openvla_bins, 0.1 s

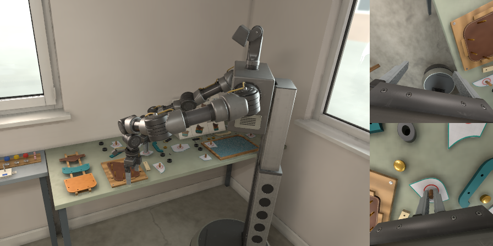R -257 181 1870, -5 91 41, 46 -34 82, 12. L -264 265 1433, -5 91 41, 17 -39 90, 110. Base. Camera 970, 5 -91 -41

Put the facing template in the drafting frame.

129 117 123 128 128 128 0 128 128 128 128 128 128 255 128 128 128
